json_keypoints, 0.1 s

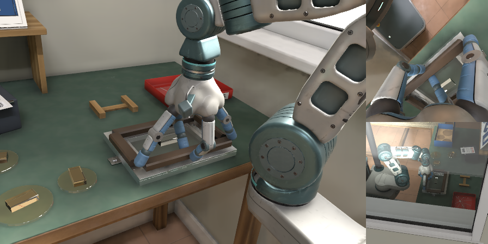R 396 96 840, 0 0 -100, 99 11 0, 18, tips 0 -18 157, 110 0 149, 0 19 157, -110 0 149. Camera -89 386 1203, 77 -43 -47, -45 -89 8
{"arm": {"points": [395.3, 96.6, 960.3, 376.5, 94.3, 840.3, 414.5, 98.4, 840.3], "thumb": [0.0, -18.3, 156.5], "index": [110.1, 0.0, 148.9], "middle": [0.0, 18.9, 156.7], "ring": [-110.1, 0.0, 148.9]}}

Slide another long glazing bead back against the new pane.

{"arm": {"points": [404.2, 97.3, 960.3, 392.7, 95.8, 840.3, 416.0, 98.3, 840.3], "thumb": [0.0, -5.8, 150.1], "index": [103.6, 0.0, 152.7], "middle": [0.0, -0.4, 146.2], "ring": [-103.6, 0.0, 152.8]}}
